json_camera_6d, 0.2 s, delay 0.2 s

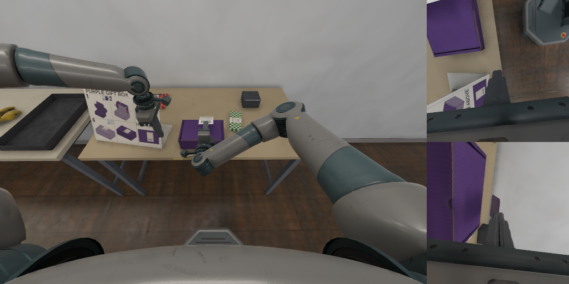R -38 -91 727, 0 -67 74, -1 -74 -67, 0. L -244 -36 656, 0 61 79, 0 79 -61, 0. Base. Head 0 52. Camera 685, 0 -61 -79
{"right": {"position": [-0.038, -0.091, 0.727], "rotation": [-1.000, 0.001, 0.007, -0.005, -0.740, -0.673], "gripper": 0.000}, "left": {"position": [-0.244, -0.036, 0.656], "rotation": [1.000, -0.005, 0.001, 0.005, 0.794, -0.608], "gripper": 0.000}, "base": [0.000, 0.000, 0.000], "head": [-0.001, 0.907]}

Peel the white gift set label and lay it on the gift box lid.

{"right": {"position": [-0.047, -0.076, 0.734], "rotation": [-1.000, 0.001, 0.005, -0.004, -0.740, -0.673], "gripper": 0.000}, "left": {"position": [-0.249, -0.032, 0.653], "rotation": [1.000, -0.003, 0.004, 0.005, 0.791, -0.611], "gripper": 0.000}, "base": [0.000, 0.000, 0.000], "head": [0.000, 0.907]}
